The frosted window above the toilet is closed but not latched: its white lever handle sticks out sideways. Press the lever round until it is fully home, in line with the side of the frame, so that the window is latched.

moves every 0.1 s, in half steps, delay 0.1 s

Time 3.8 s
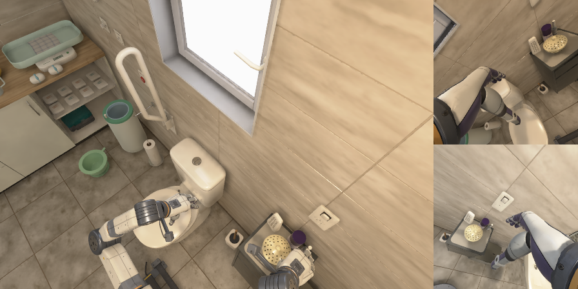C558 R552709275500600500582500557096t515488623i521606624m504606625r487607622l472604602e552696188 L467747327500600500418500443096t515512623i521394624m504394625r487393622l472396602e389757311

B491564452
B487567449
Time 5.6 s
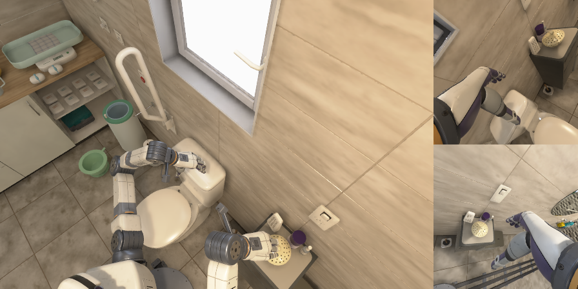C558 R529710287500600500598500521096t515488623i521606624m504606625r487607622l472604602e497696206 L471747368500600500402500480096t515512623i521394624m504394625r487393622l472396602e391757381

hold
hold
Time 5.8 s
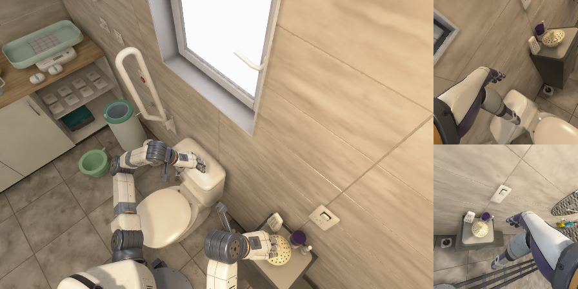C558 R528709287500600500598500521096t515488623i521606624m504606625r487607622l472604602e497696206 L471747368500600500402500480096t515512623i521394624m504394625r487393622l472396602e391757381

hold
Lt507496501i500497499m500499500
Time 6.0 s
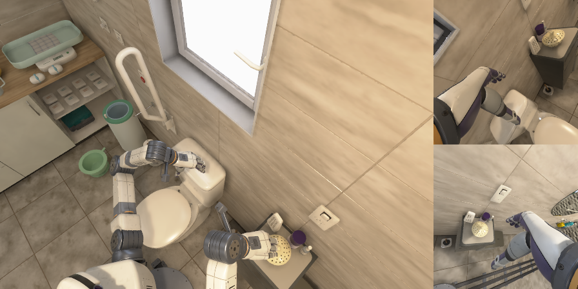C558 R529709287500600500598500521096t515488623i521606624m504606625r487607622l472604602e497696206 L471747368500600500402500480096t515512623i521394624m504394625r487393622l472396602e391757381

Lt537474501i501491496m500491499r500496499
Lt557443487i503475486m500478495r499487495l497496497
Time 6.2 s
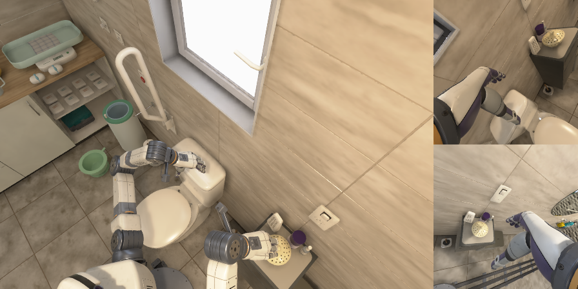C558 R529709287500600500598500521096t515488623i521606624m504606625r487607622l472604602e497696206 L471747368500600500402500480096t520509624i521393624m504393625r487393622l472396602e391757381

Lt549419467i505470479m500461483r497472485l494491493
Lt509413453i504473478m500465479r496470480l490484486
